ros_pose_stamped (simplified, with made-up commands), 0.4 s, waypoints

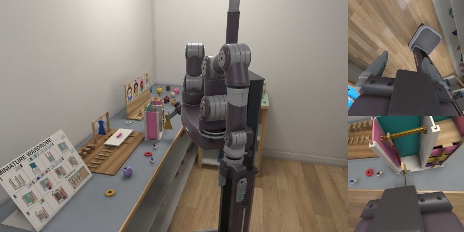R 148 -508 162, 72 -20 -66, -28 -96 -2, 6. L 43 374 212, 0 -1 -100, 33 -94 1, 94. Base. Camera 388 1180 867, -15 -91 -38, -99 16 -1
right_pose: {position: {x: 0.1485, y: -0.5079, z: 0.1624}, orientation: {x: 0.901, y: -0.134, z: 0.409, w: 0.048}}
right_gripper: {position: 0.0059}
left_pose: {position: {x: 0.0432, y: 0.3739, z: 0.2124}, orientation: {x: 0.986, y: 0.169, z: 0.001, w: 0.003}}
left_gripper: {position: 0.0940}
base: {forward: 0.0000, left: 0.0000, turn_left: 0.000}

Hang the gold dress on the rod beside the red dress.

right_pose: {position: {x: 0.1494, y: -0.5174, z: 0.1600}, orientation: {x: 0.897, y: -0.129, z: 0.418, w: 0.061}}
right_gripper: {position: 0.0070}
left_pose: {position: {x: 0.0431, y: 0.3743, z: 0.2122}, orientation: {x: 0.986, y: 0.169, z: 0.000, w: 0.003}}
base: {forward: 0.0000, left: -0.0001, turn_left: 0.000}
